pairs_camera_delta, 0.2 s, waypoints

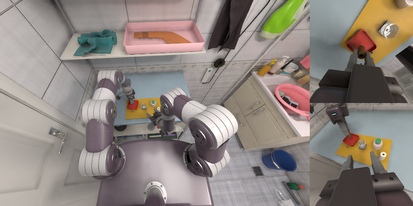R -23 73 842, -46 -33 82, 84 -45 29, 54. L -200 -18 961, 0 54 84, 54 71 -45, 25. Base. Camera 1715, 0 -53 -85

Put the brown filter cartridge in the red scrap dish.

R: position x=+3 y=+2 z=-5 rotation rx=+0.2 ry=-0.1 rz=+0.1 | L: position x=+0 y=+3 z=+5 rotation rx=+0.2 ry=+0.0 rz=+0.0 grip=-24 | base forward=+0 left=+0 turn_left=+0.0
